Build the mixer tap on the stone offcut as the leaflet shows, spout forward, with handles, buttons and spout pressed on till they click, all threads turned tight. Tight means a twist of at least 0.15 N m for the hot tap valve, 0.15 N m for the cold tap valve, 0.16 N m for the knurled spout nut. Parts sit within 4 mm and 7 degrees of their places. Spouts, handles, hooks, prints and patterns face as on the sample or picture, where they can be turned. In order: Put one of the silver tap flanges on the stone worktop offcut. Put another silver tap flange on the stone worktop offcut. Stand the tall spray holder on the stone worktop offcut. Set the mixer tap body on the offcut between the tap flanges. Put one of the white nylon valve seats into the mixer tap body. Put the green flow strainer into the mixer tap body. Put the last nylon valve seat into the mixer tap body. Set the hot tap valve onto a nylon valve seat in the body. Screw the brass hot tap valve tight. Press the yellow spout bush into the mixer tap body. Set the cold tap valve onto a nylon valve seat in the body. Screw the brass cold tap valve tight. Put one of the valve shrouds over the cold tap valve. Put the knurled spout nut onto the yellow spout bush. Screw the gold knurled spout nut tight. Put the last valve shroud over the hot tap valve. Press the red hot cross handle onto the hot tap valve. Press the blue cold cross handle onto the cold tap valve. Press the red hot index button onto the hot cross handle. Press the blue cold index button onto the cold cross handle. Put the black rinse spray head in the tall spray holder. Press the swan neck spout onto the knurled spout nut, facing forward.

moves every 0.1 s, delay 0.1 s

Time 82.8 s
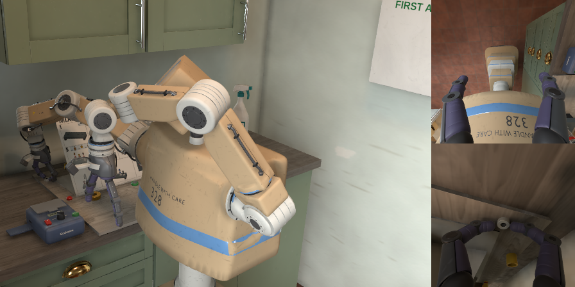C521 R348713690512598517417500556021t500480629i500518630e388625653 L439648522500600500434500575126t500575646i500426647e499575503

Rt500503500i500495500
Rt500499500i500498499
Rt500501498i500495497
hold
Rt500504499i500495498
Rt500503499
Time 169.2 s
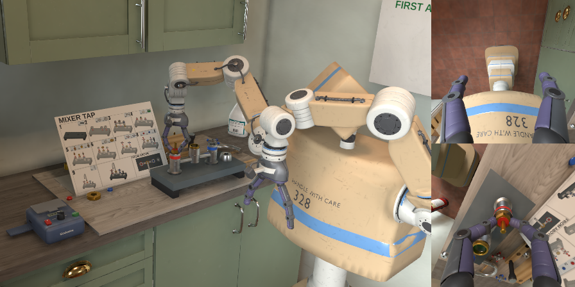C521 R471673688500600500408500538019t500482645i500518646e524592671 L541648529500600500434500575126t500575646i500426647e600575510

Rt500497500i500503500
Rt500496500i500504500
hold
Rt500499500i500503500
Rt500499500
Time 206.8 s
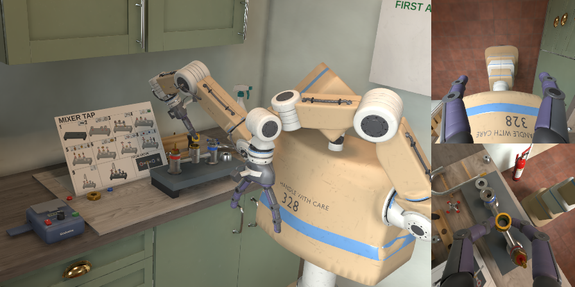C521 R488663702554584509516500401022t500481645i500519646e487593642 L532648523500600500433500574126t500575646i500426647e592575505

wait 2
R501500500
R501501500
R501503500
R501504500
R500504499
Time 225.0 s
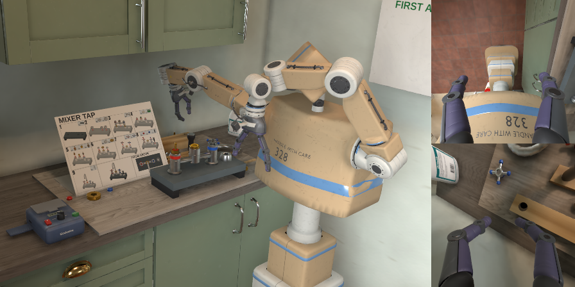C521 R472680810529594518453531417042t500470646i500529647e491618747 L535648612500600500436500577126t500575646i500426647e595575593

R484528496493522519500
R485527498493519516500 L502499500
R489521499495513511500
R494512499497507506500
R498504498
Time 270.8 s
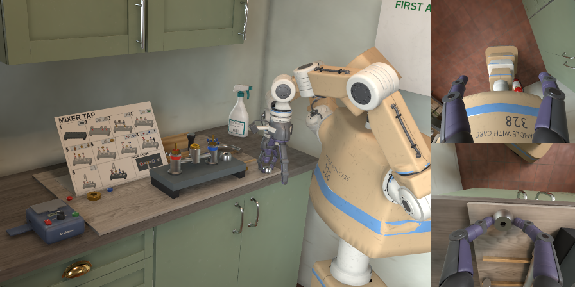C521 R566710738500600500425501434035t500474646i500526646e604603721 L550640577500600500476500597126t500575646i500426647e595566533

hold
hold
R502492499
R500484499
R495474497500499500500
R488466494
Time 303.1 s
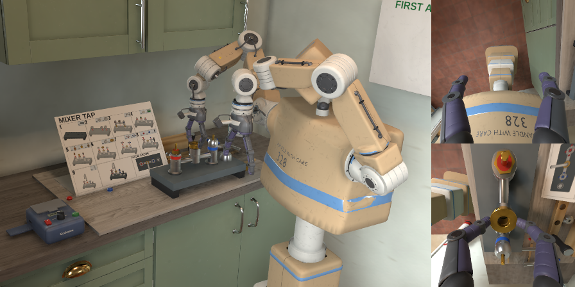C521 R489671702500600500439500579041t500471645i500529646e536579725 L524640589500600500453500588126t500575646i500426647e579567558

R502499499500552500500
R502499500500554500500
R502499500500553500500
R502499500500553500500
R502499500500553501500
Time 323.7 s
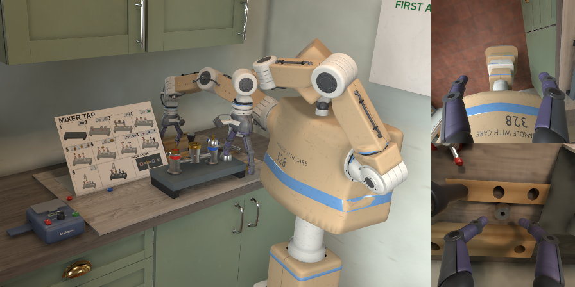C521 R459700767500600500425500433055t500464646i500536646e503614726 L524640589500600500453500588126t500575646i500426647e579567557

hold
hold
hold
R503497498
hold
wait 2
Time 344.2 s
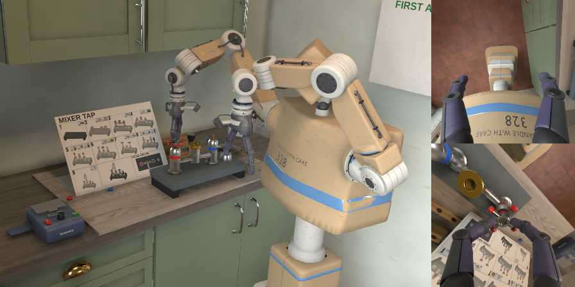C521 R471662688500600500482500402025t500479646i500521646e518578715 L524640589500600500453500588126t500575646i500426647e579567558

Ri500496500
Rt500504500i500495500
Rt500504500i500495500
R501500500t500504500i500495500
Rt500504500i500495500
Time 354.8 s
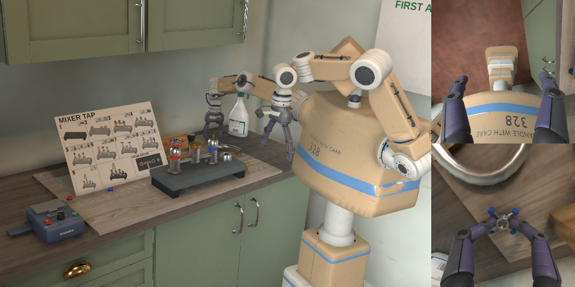C521 R507708810500600500402500481018t500481645i500516645e542623760 L555640616500600500454500589126t500575646i500426647e610567584

Rt500515494i500480491
Rt500512495i500483493
Rt500506498i500491497
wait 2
R503491498
R503485496
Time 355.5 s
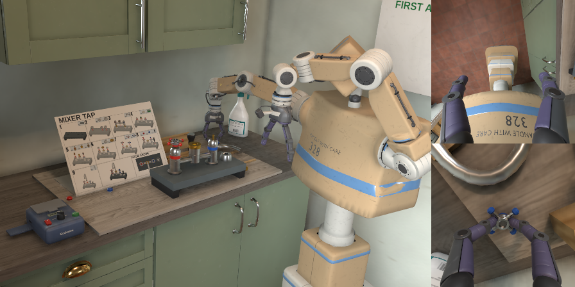C521 R508707810500600500402500481019t500481645i500517645e542623760 L555640616500600500454500589126t500575646i500426647e610567584

R501477487500496500500
R501472476501493500500
R502473466500490500500t500507497i500489496
R504477462499488499500t500509497i500486495
R504479459500487499500t500511496i500483494
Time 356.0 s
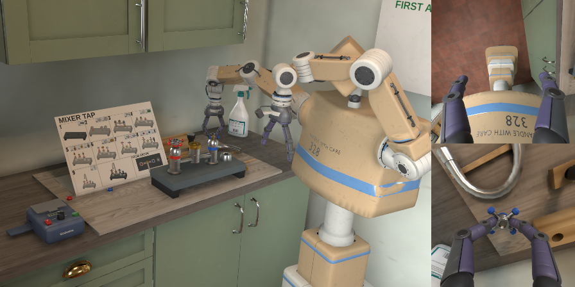C521 R507696800499600500405499470019t500481645i500517645e546613761 L555640616500600500454500589126t500575646i500426647e610567584

R504479454500484500500t500513495i500481492e524475505
R503478452500482500500t500515494i500479491e518473499
R502478452500481499500t500517493i500476489e510475494
R501477452499480499500e505478492
R501477453498479499500t500518492i500475488e504480491
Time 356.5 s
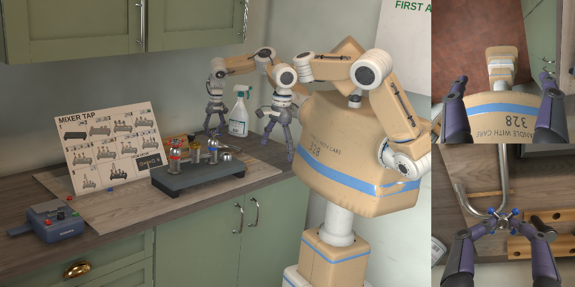C521 R507685776500600502419501442017t500482645i500516645e558599763 L555640616500600500454500589126t500575646i500426647e610567584

R501475453499479500500e502476487
R501474453499479500500e500476485
R501474453499479499500
R500473454499479500500
R500473455498480500500
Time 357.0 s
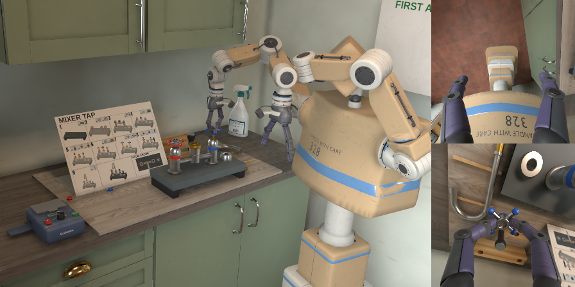C521 R507672751500600502447502415017t500482645i500516645e560587756 L555640616500600500454500589126t500575646i500426647e610567584

R501472455498480499500
R501471456499482499500
R500470454499483500500
R500473455499485500500
R501477458499488500500
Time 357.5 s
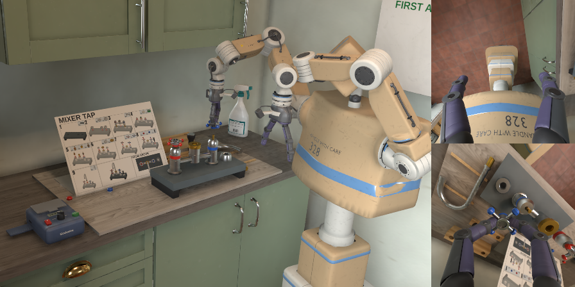C521 R507658728500600501478501402017t500482645i500516645e559577747 L555640616500600500454500589126t500575646i500426647e610567584

R501485466499491499500
R501495478499494499500
R501501489
hold
hold
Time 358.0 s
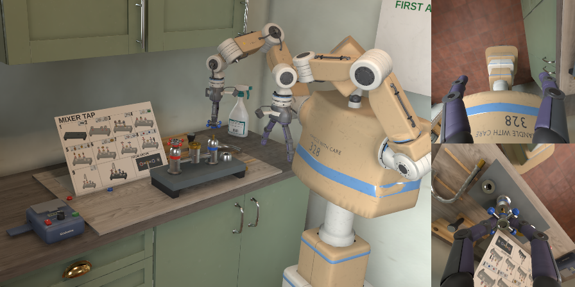C521 R507654716500600501490501401017t500482645i500516645e557572739 L555640616500600500454500589126t500575646i500426647e610567585

R502498499499500500500
hold
hold
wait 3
R501499501
hold
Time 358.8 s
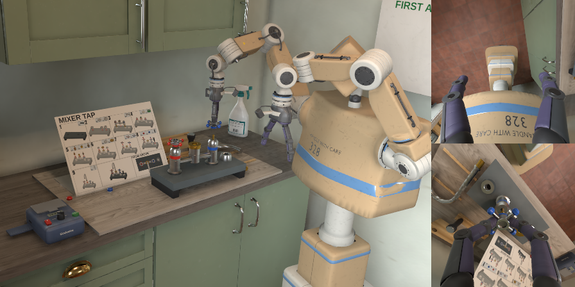C521 R507654716501600500490500401017t500482645i500516645e557573740 L555640616500600500454500589126t500575646i500426647e610567584

hold
hold
hold
R502500499
R502502500
R501504500
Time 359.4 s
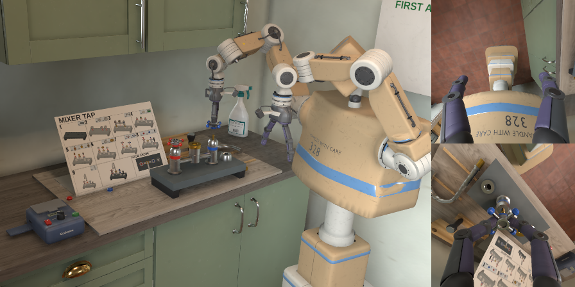C521 R506654716501600500490500401017t500482645i500516645e556573740 L555640616500600500454500589126t500575646i500426647e610567584

R501504500
R502504499
R502503499
R502503499500499501500t500512496i500482493
R502504500t500507498i500489497
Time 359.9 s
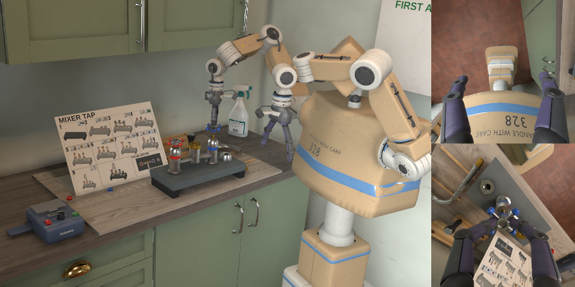C521 R506657716501600500490500401017t500482645i500516645e555574741 L555640616500600500454500589126t500575646i500426647e610567584

R502504500
R502503500i500489496
R502503500
R502504499
R502504499
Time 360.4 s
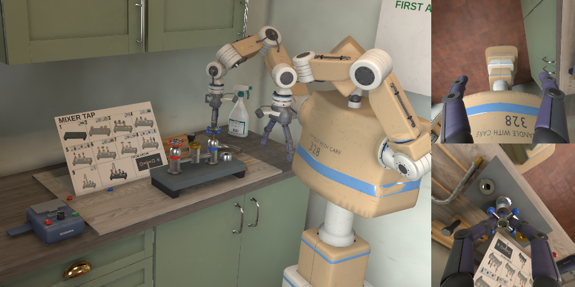C521 R506660716500600500490500400018t500481645i500517646e555576743 L555640616500600500454500589126t500575646i500426647e610567584

R501504499
R501504500
R502504500
R502503500
R502503500
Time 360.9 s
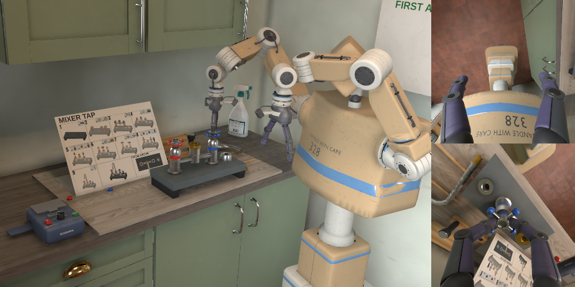C521 R506664716500600500491500400018t500481645i500517646e553577743 L555640616500600500454500589126t500575646i500426647e610567585

hold
Rt500509497i500487495
R501498500t500510496i500484494
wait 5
Rt500505498i500492497
Rt500501500i500499500
Rt500498500i500502500
Rt500498500i500502500
hold
Rt500499500
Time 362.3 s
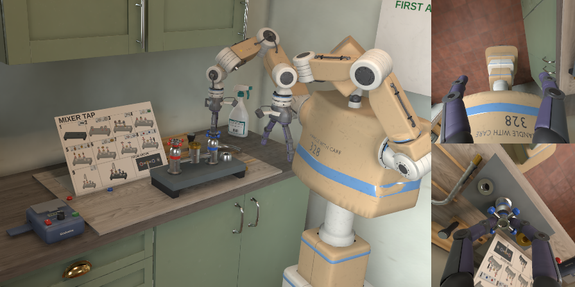C521 R506664716500600500490500400023t500480645i500520646e553578744 L555640616500600500454500589126t500575646i500426647e610567585

R502496500
R502491500
R501488499
R501486499
R501489500
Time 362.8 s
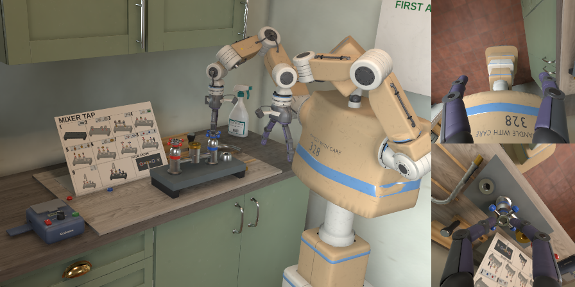C521 R506661716500600500490500400024t500479645i500520646e554576743 L555640616500600500454500589126t500575646i500426647e610567584

Ri500501500
Rt500499500
Rt500504501i500497501
Rt500504501
R502499499t500504500i500496500
Rt500506500i500495500
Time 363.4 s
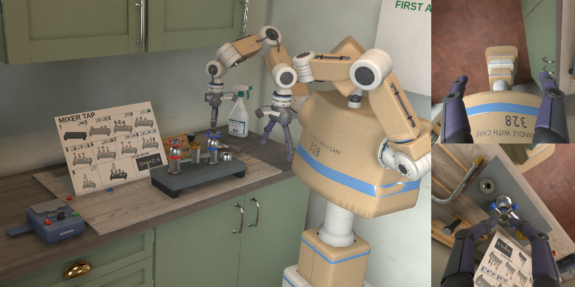C521 R506659716500600500490500400019t500482646i500518647e555575742 L555640616500600500454500589126t500575646i500426647e610567585

Ri500495500
R502499500t500505500i500495500
Rt500505500i500495500
Rt500505500i500495500
Rt500505500i500495500
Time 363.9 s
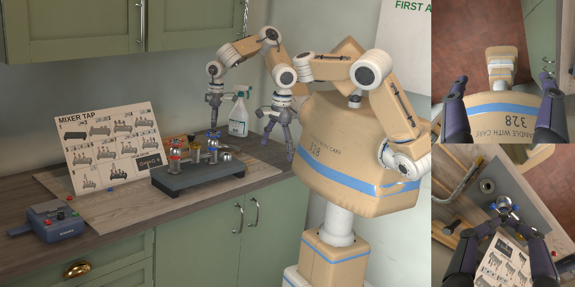C521 R506659716500600500490500400005t500490646i500511647e555576742 L555640616500600500454500589126t500575646i500426647e610567584

Rt500505500i500494500
Rt500501499i500498499
Rt500511495i500483492
R502499499t500517491i500475486
R502500499t500521489i500471483
Rt500513493i500480489
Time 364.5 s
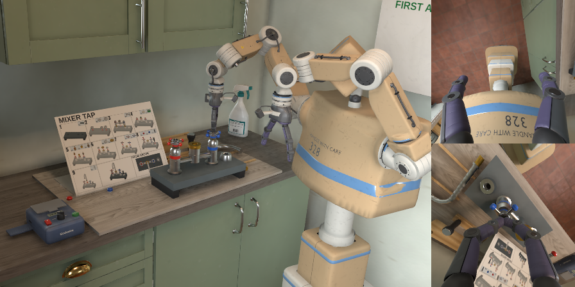C521 R506660716500600500490500400000t500495645i500506646e555576742 L555640616500600500454500589126t500575646i500426647e610567584

Rt500506497i500490495
R501500500t500501499i500497499
R501502500t500501499
R502504500i500497498
R502506500t500515491i500476486
R501509500t500529480i500459467
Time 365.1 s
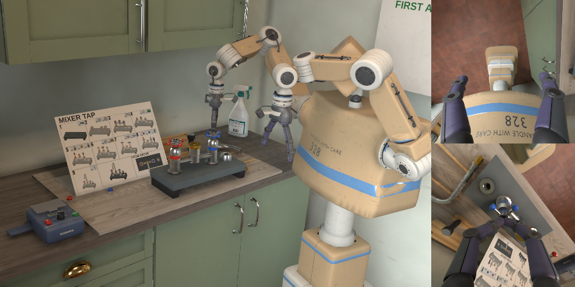C521 R506660716500600500490500400000t500495644i500507646e554576743 L555640616500600500454500589126t500575646i500426647e610567585

R501510499t500535472i500451453
R501511498t500533474
Rt500532476
R501510497t500495505i500498502
hold
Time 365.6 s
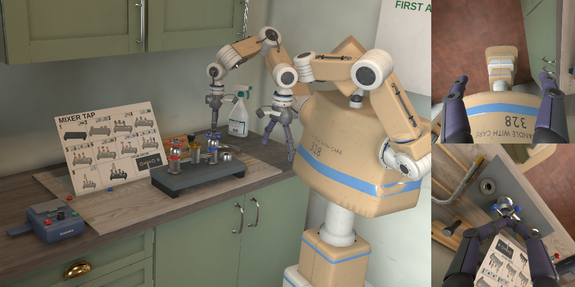C521 R507661717499600501490500400000t500499641i500507645e554576743 L556640616500600500454500589126t500575646i500426647e609567585

R500510497500500499500t500496504i500497501
Rt500499501i500493497
Rt500515492i500472482
R501510499t500527481i500456463
R501506499t500532476i500451454
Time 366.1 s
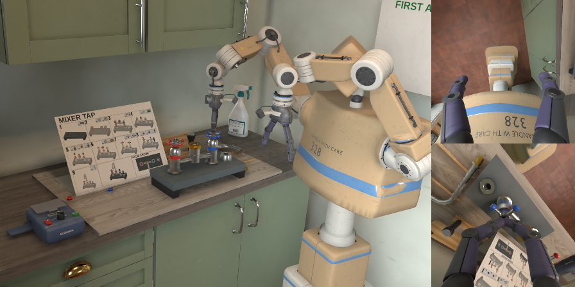C521 R506661717500600501490501401000t500496642i500506645e553576742 L556640616500600500454500589126t500575646i500426647e609567585

R501502498
R501497498
R501493498
R502490498
R503489499t500530478i500452454
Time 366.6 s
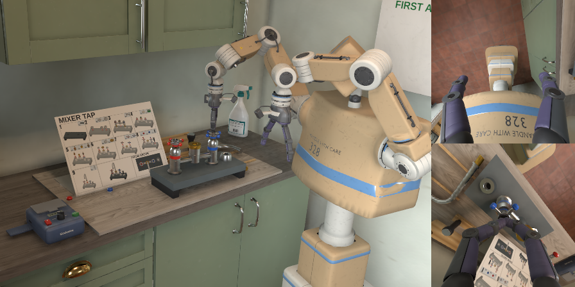C521 R506660716501600500490501400000t500498642i500506646e554576742 L555640616500600500454500589126t500575646i500426647e610567585

R502486500t500519487i500462470
R501484500500501500500t500496500i500491493
R500486500500502500500t500479504i500516500
R500490500t500479504i500520501
R500494500
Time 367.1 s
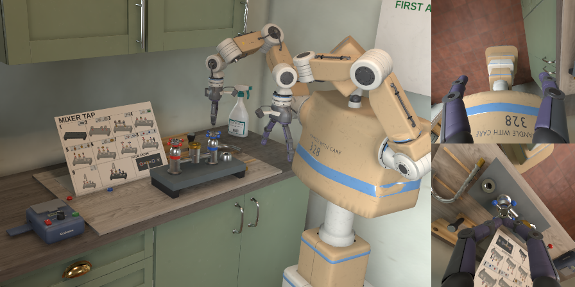C521 R506653717500600500488500401008t500485644i500510644e556573740 L555640616500600500454500589126t500575646i500426647e610567584

hold
hold
hold
hold
B502501500
B505502500
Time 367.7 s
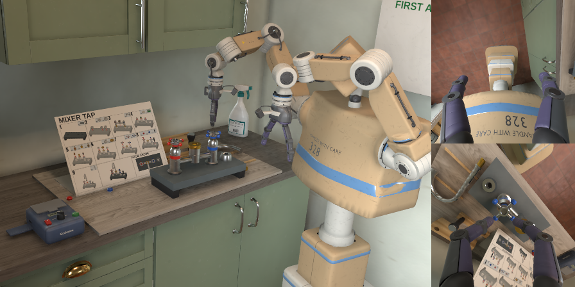C521 R505653717500600500488500401034t500474646i500525646e556572739 L555640616500600500454500589126t500575646i500426647e610567585

B509503500
B513504500
B517505500
B520507500
B523508500
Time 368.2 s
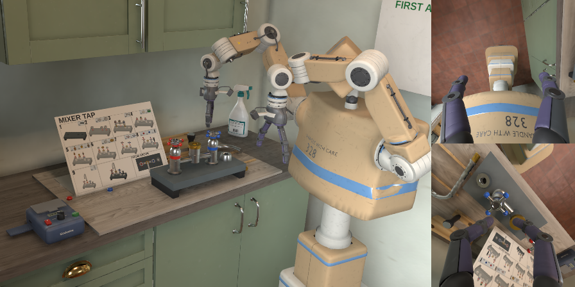C521 R500653712500600500488500401034t500474646i500525646e552572735 L550640611500600500454500589126t500575646i500426647e605567580

B527509501
B530510501
B533511500
B535512500
B539513500
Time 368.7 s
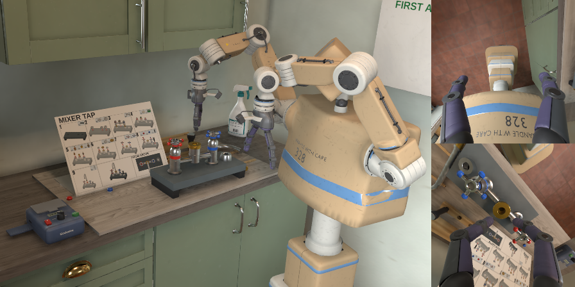C521 R489653699500600500488500401034t500474646i500525646e541572723 L539640599500600500454500589126t500575646i500426647e595567569

B540514500
B542514501
B545515501
B546516500
B548516500
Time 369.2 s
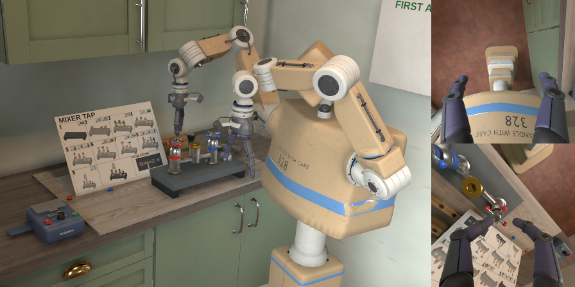C521 R472653682500600500489500401034t500474646i500525646e524572706 L522640581500600500454500589126t500575646i500426647e578567552

B549516501
B549517501
B550517500
B552518500
B550517501
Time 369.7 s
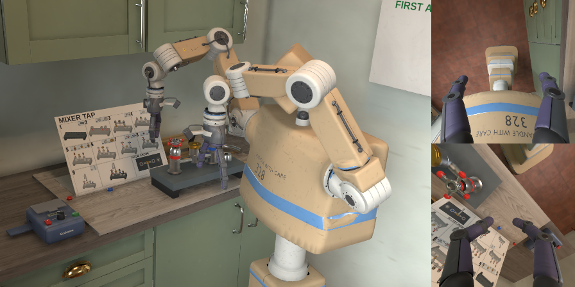C521 R452652661500600500489500401034t500474646i500525646e505572686 L502640560500600500454500589126t500575646i500426647e559567531

B550517501
B551517500
B550517500
B547516500
B546516501
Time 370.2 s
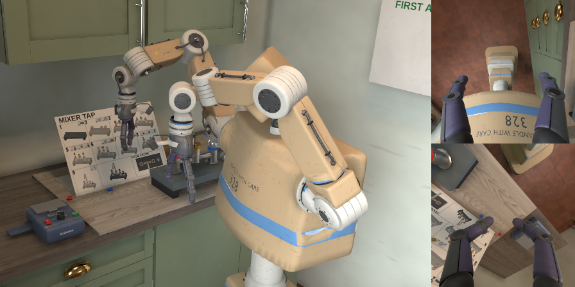C521 R432653640500600500489500401034t500474646i500525646e485572665 L482640539500600500454500589126t500575646i500426647e539567510

B545515501
B544514500
B542514500
R501499499 B540514500
B536512500
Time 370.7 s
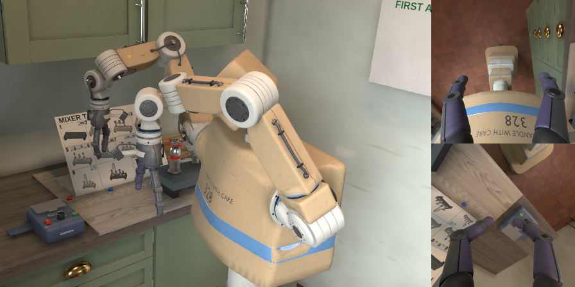C521 R414653621501600500489500401034t500474646i500525646e467572646 L465640521500600500453500588126t500575646i500426647e521567492

B534511500
B530510501
B528510501
B525509500
B522507500
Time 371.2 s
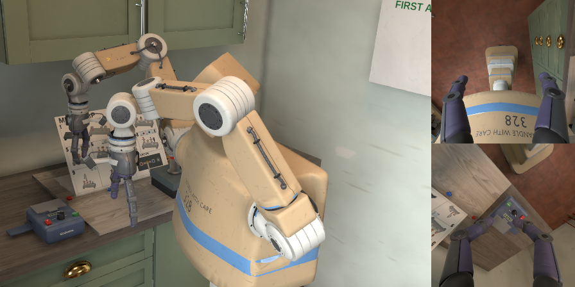C521 R402653608500600500489500401034t500474646i500525646e454573633 L453640508500600500453500588126t500575646i500426647e509567478

B517506500
B514505500
B511503500
B507502500
hold
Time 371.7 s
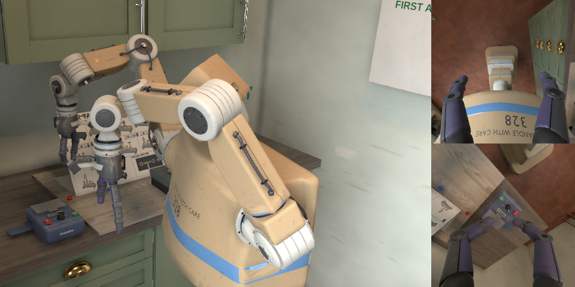C521 R396653602500600500489500401034t500474646i500525646e447573626 L447640502500600500453500588126t500575646i500426647e502567471

hold
hold
hold
hold
R499502503500502500500
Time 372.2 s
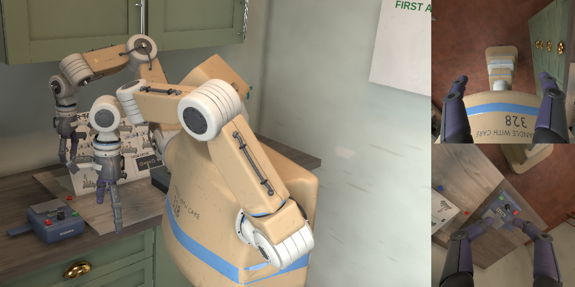C521 R396653602500600500489500401034t500474646i500525646e447572625 L447640502500600500453500588126t500575646i500426647e501567471

R497507510500505500500
R493514520500510500500
R490521528500515501500
R488526533500522501500
R487529535501527500500
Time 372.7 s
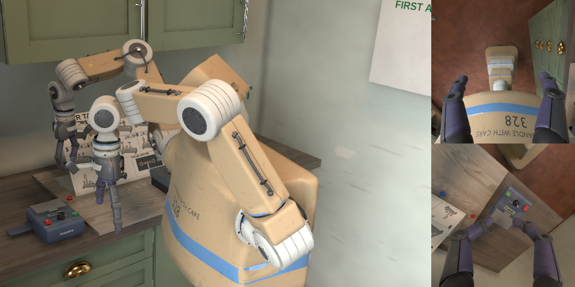C521 R392661612500600500471500404034t500474646i500525646e444577629 L446640502500600500453500588126t500575646i500426647e501567471

R487531537501531500500
R488532536501532501500
R489532536501533501500
R489532536501533501500
R490532536501531501500
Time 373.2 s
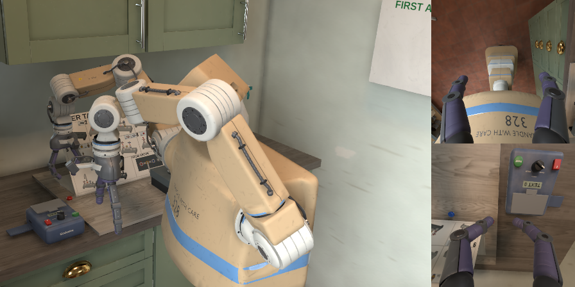C521 R384679632501600500423501437034t500474646i500525646e437590636 L446640502500600500453500588126t500575646i500426647e501567470

R491534535501529501500
R493532531500524501500
R496529527500519501500
R500521519501512501500
R502513510501507501500
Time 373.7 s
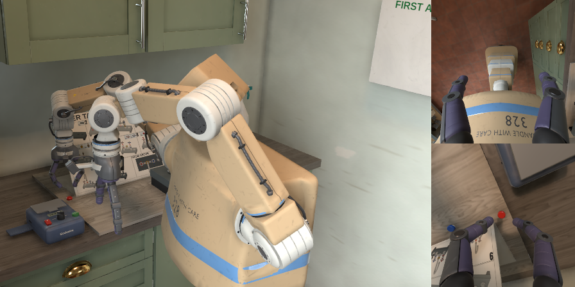C521 R379697649501600499403501477034t500474646i500525646e430605640 L446640502500600500453500588126t500575646i500426647e501567470

R502505503
hold
hold
R502498499
hold
R502498499
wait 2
R503502499
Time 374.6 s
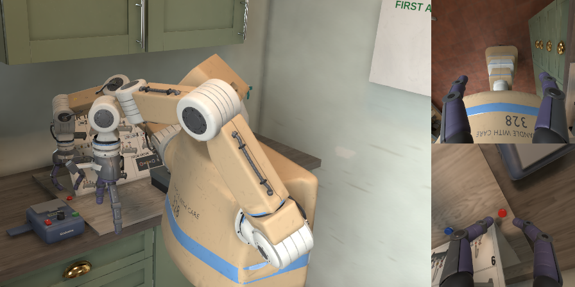C521 R379699651500600500402500481034t500474646i500525646e430608640 L446640502500600500453500588126t500575646i500426647e501567470

R503508499t500503500i500497500
R503515500t500504499i500495499
R503518501t500503500i500497500
R502516500t500504499i500495499
R502511499t500499500i500501500
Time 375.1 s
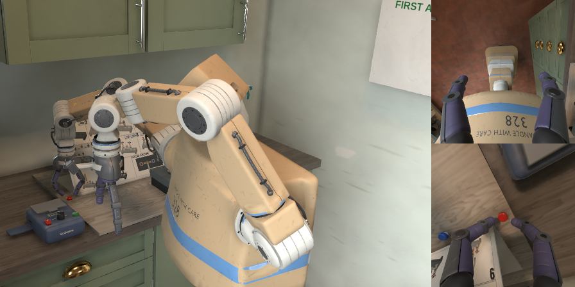C521 R380706651501600500402501480027t500478646i500522646e429611641 L446640502500600500453500588126t500575646i500426647e501567470

R503505500t500499501i500501501
Rt500499501
hold
Rt500506500i500495500
R502498499
